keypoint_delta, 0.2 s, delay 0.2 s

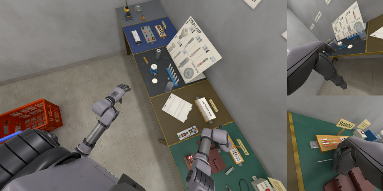R 560 888 -31, 2 100 -1, 86 -3 -51, 0, tips 15 41 108, 21 51 109, 5 43 72, -11 40 64, -27 38 58. L -134 725 283, 18 94 29, -49 34 -80, 96, tips 15 12 123, 26 -105 124, 5 -106 125, -16 -106 122, -40 -102 103. Base. Camera 885, 0 93 36, 100 0 0

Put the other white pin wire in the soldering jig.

R500489500t501503499i500496498m500500496r500500496l500500497 L500500500t500500500i500500500m500500500 B500500500
